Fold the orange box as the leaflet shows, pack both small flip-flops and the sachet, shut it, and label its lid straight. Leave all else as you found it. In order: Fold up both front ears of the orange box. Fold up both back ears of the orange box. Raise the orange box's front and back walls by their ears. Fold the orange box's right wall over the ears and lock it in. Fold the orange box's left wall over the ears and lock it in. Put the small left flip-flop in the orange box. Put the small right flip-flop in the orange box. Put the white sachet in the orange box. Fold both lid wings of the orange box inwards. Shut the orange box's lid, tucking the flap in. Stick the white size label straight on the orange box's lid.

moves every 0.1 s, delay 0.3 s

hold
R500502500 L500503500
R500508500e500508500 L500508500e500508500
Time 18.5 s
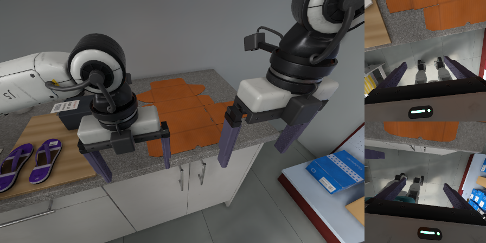C542 R537572299500600500597500526128e607488275 L473589300500600500597500526128e403534275 E485543

R500513500e500514500 L500512500e500513500
R500510500e500512499 L500510500e500511500
hold
R500500500
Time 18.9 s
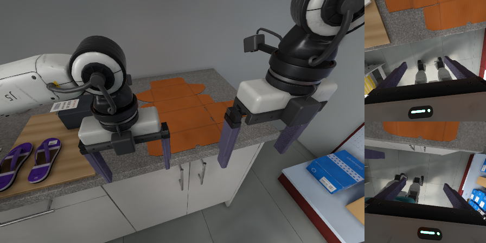C542 R538572299500600500597500526128e607487275 L473589300500600500597500526128e403533275 E485543

hold
hold
hold
hold
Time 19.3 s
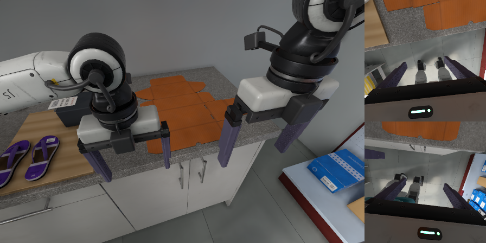C542 R537571299500600500597500526128e607488275 L473589300500600500597500526128e403533275 E485543

R499500499500501501500
R496500497498504503500
R493500495497508506500
R489499494496512508500e507502494
R485497492494516511500e508502491
R481495492492520514500e511505490
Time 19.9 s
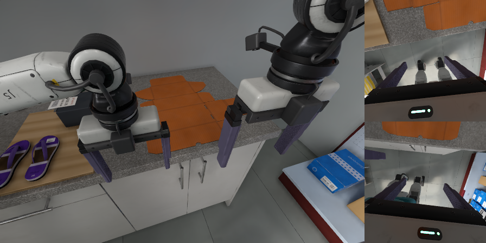C542 R537571299498600499597502523128e607488275 L473589300500600500597500526128e403534275 E485543

R477492492490524516500e514508490
R473487494487527519500e515510489
R469482497484530521500e517512488
R467475501481534523500e518515487
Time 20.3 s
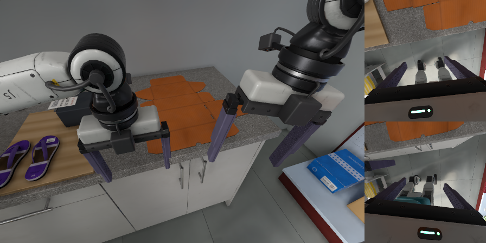C542 R530570296480598493598519498128e611490271 L473589300500600500597500526128e403534275 E485543

R467467506477536525500e519518487
R469460513473538528500e520521487
R473454521469539530500e520524487
R479449529464539531500e519527489
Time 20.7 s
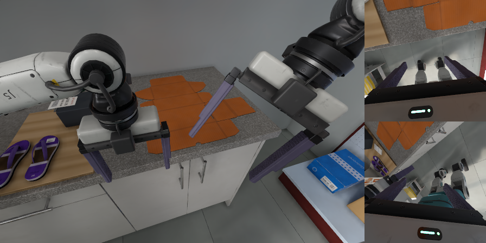C542 R517562294446584488575541448128e618495266 L473589300500600500597500526128e403534275 E485543

R488448537458538533500e517530491
R499450545453537536500e516533493
R510457552449535537500e514536496
R518469555445532538500
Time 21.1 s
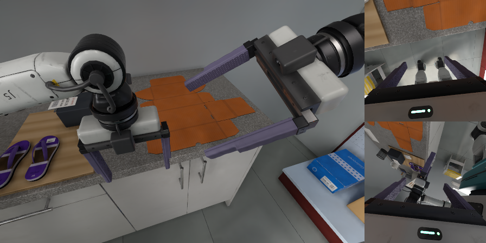C542 R505542303412547500512523403128e626505261 L473589300500600500597500526128e403534275 E485543

R524484557441529539500
R527503555437526540500
R525522551435523539500
R520535545436520538500
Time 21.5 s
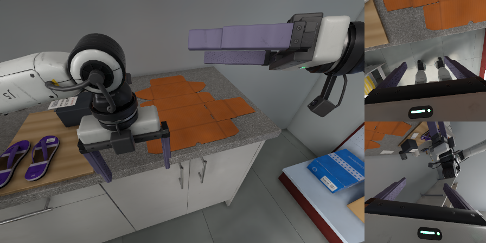C542 R508523325405506532471441424128e632519259 L473589300500600500597500526128e403534275 E485543

R515540538440518535500e495536520
R508537531447516530500e492530523
R500534523453514525500e488523526
R492534515456512521500e486518528
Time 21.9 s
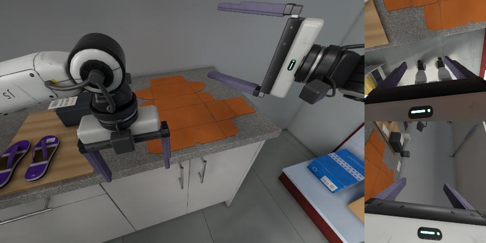C542 R519531348422501563512402517128e634536263 L473589300500600500597500526128e403533275 E485543

R486536506457510517500e484512529
R480536496458508514500e483507529
R476534487460507510500e479502531
R475532480462507505500e477497532
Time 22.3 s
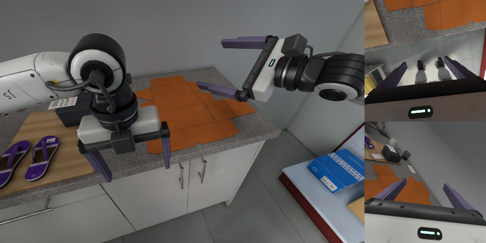C542 R519547358432523569553451569128e629547274 L473589300500600500597500526128e403534275 E485543

R477529473464506501500e476492530
R481526469466506497500e478488527
R486523466469507494500e478485525
R491519465472507491500e477481523
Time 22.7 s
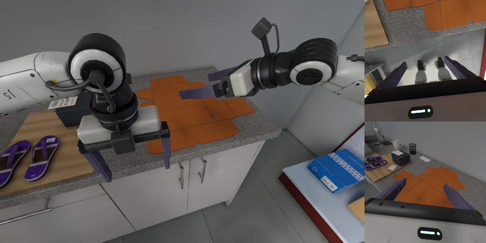C542 R509562353433552554566508575128e620548287 L473589300500600500597500526128e403533275 E485543

R497515466475507488500e478478521
R503512468478508486500e478477517 Le500499500
R508509470482508485500e479476514
R511505473485508485500e481477511
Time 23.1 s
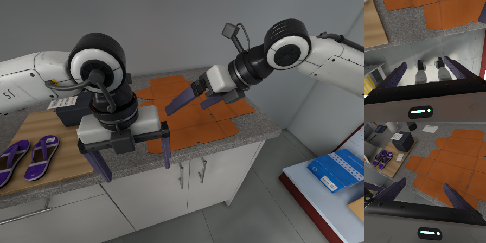C542 R502573338443577529575534556128e610542298 L473589300500600500597500526128e403533275 E485543

R513502476488507485500e484477508
R514501478491505486500e486478505
R513500481493504487500e487480504
R512499484495503489500e490482502
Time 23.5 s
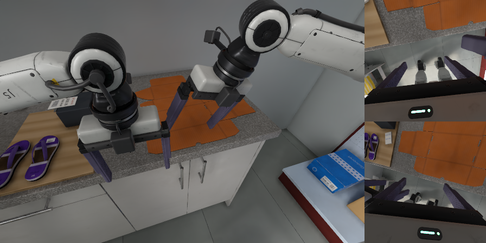C542 R505577325465593510588529536128e601531305 L473589300500600500597500526128e403533275 E485543

R511499487497502491500e493484500
R510499489498501493500e495487499
R508499491498500494500e496489499
R506499493499500495500
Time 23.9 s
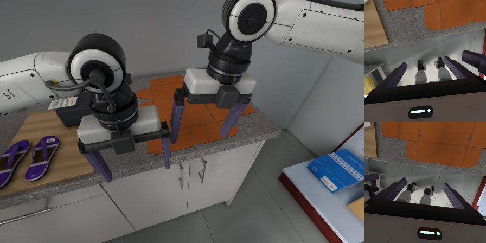C542 R511577316484599501595515527128e596522306 L473589300500600500597500526128e403533275 E485543

R504500496499500497500
R502500498
hold
hold
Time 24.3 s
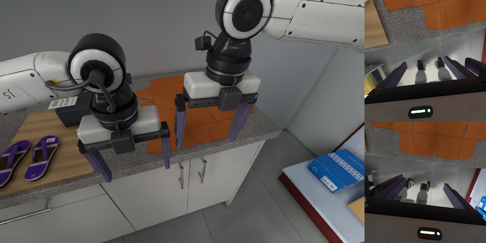C542 R515576312494600499596506526128e594517306 L473589300500600500597500526128e403533275 E485543

hold
R500500501500500500462 L484497533507489494462
L466492565514479488500
L452487572517477486500
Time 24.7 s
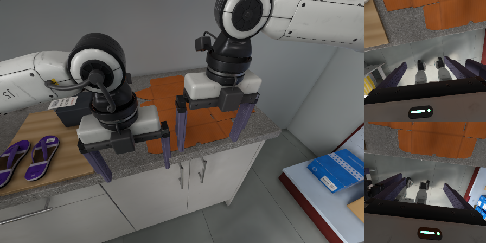C542 R516576312495600498596505526128e593517306 L473589300500600500597500526128e403533275 E485543

R500500500 L447483568518478488500
R501500500501501499500 L442478562519479490500
L437474556519481491500
R500500500 L431471549519483493500
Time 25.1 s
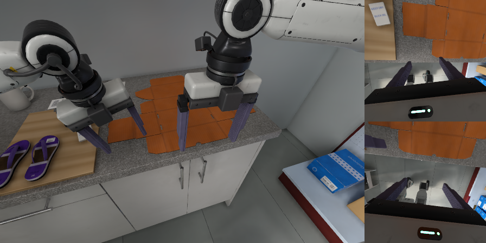C542 R516576312495600498596505526111e594517306 L458585325513597522584477549090e393535267 E485543

L429469544520484494500
R501500500 L437464540522487495500
L451456539525492495500
R500500500 L479441543532500495500
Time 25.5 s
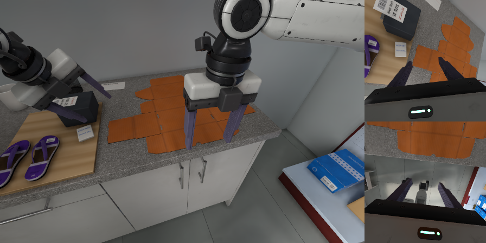C542 R516576312496600499597504525090e593517306 L430573348515585551564452560090e381537255 E485543

R499500500 L506425544539508495500
R499500500 L521415534542512496500e498507496
R499500499499499501500 L522416521540512497500
L514446508525507498500
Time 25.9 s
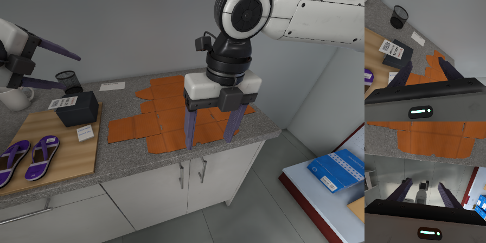C542 R516576312496600499597504525090e593517306 L414550367518554582556426537090e375540246 E485543

R500500500500500500500 L505482502509503499500
L502497500
hold
hold
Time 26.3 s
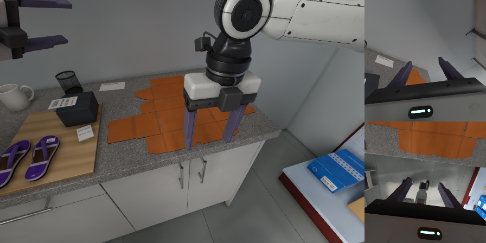C542 R516576312495600498596505526090e593517306 L420523374531513594555417493090e375543246 E485543

hold
L501500501
L502500501
hold
hold
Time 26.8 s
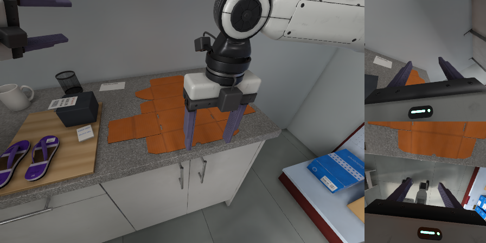C542 R516576312495600499596505526090e593517306 L421523374531512594555417492090e375543245 E485543

hold
L508459496516504494500
L515419490533507488500
L513409477537508486500
L509414467536509485500
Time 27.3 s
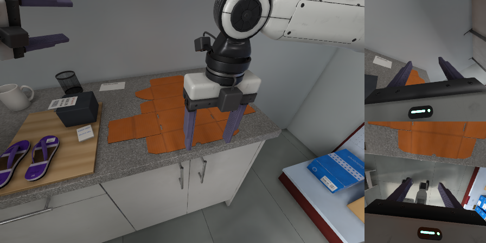C542 R516576312495600499596505526090e593517306 L421523374532512594555417492090e375543246 E485543

L505426463529511479500e498486499
L503441465518515472500e503500505
L500456474506519466500e508513512
L495468485498521463500
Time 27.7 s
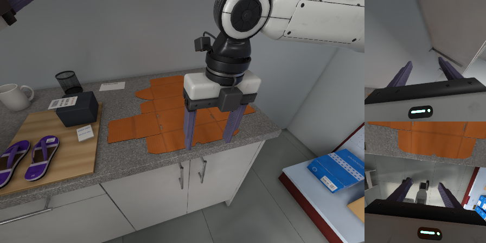C542 R516576312495600499596505526090e593517306 L427486365539458582535424445090e375544246 E485543

L490480495494519463500
L486489502492516464500
L482501509488514463500
L479512516484513461500
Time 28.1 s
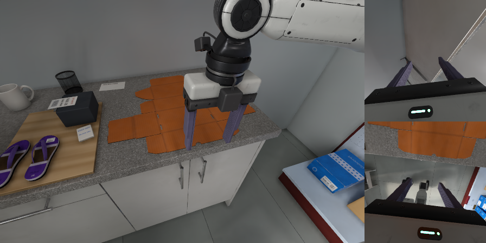C542 R516576312495600499596505526090e593517306 L426465354530430565480429433090e378547250 E485543

L481527522480510461500
L485542525477508462500
L491557524474506464500
L497569521470505466500
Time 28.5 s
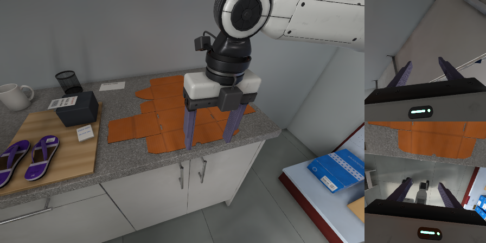C542 R516576312495600499596505526090e593517306 L418464357504433574430445454090e379546252 E485543

L505580512467503469500
L513589502465502472500
L520592490463501476500
L524591478462500479500
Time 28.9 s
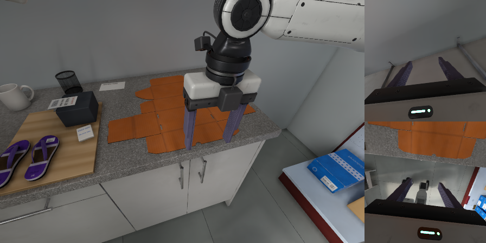C542 R516576312495600499596505526090e593517306 L414488367484470594405480478090e380544254 E485543

L527585465462500482500
L528580453462500486500
L528572442462501489500
L528564434462501490500
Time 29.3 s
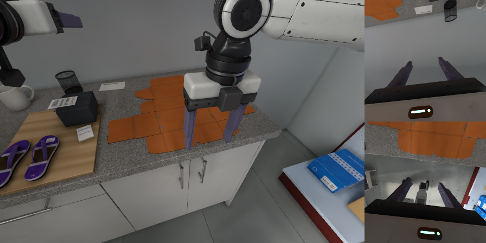C542 R516576312495600499596505526090e593517306 L422528363485529595402507482090e382544256 E485543

L527554426462501492500e502490503
L524544418462502494500e493471495
R500500500e500500500 L520532414463503495500e492465491
Re500499499 L517522414464503496500e494467492
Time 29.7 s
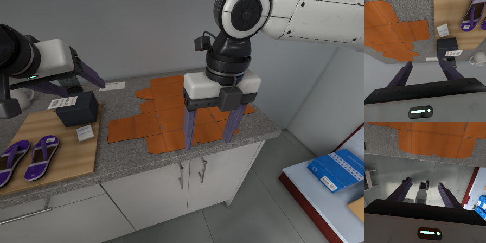C542 R516576312495600499596505526090e593517306 L434560339496577564404514477090e384545258 E485543

L513512435472502497500e498477495
L507504467485500498500e500492499
L502501490
L501501498498500499500
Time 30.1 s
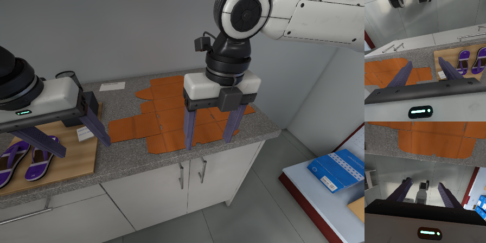C542 R516576312495600499596505526090e593517306 L444575302503599515403507475090e381533255 E485543

L500500500
hold
hold
L500500501
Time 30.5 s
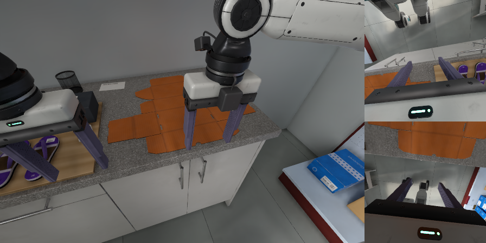C542 R516576312495600499596505526090e593517306 L446577293505600501404505474090e381531255 E485543

hold
L500500501
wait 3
E510499
E535496
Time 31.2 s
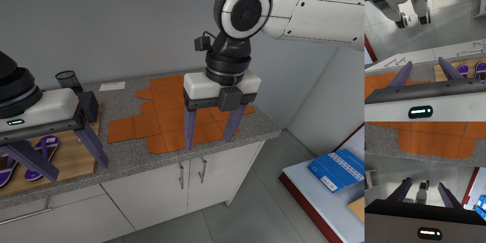C542 R516576312495600499596505526090e593517306 L446576293505600501404505474090e381531255 E485543

E568492
E598488
E614486
E611486
E590489
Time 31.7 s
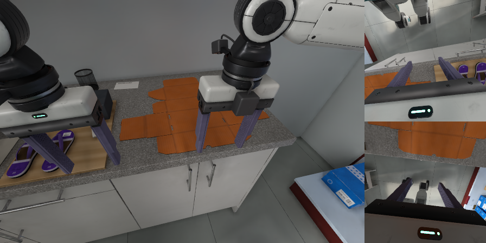C542 R526577309495600499599505514090e602517294 L454577300505600500401505487090e385531269 E493542

E556493
hold
hold
hold
